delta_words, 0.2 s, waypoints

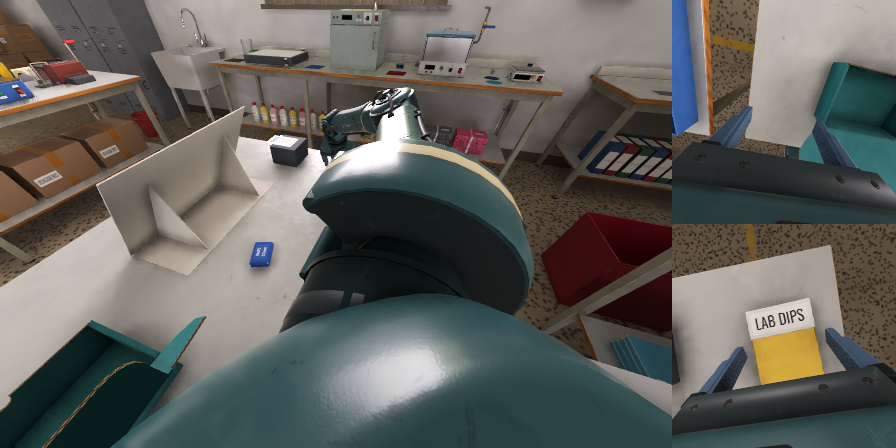R 21 457 782, 13 91 39, 96 -1 -28, 110. L -471 269 -221, 0 100 0, 34 0 94, 85. Base. Head -71 45. Camera 1287, 0 71 71, 100 0 0

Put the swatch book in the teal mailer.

R down 9 tipaway 0 L right 1 tipaway 0 B499501500
